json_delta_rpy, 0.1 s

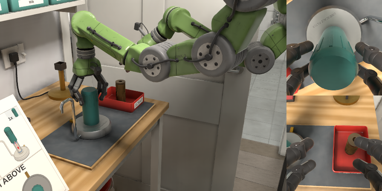R 531 -99 225, 71 5 -71, 7 -100 0, 56, tips 18 -36 147, 18 36 147, -18 36 146, -18 -37 146. L 594 87 142, 0 0 -100, 50 86 0, 58, tips 19 37 147, 18 -37 147, -18 -37 147, -18 37 146. Base. Camera 0 884 592, 40 -82 -41, -90 -44 1

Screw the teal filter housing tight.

{"right": {"grip": 0.45}, "left": {"rotation": {"roll": 0.0, "pitch": 0.0, "yaw": 11.3}}}
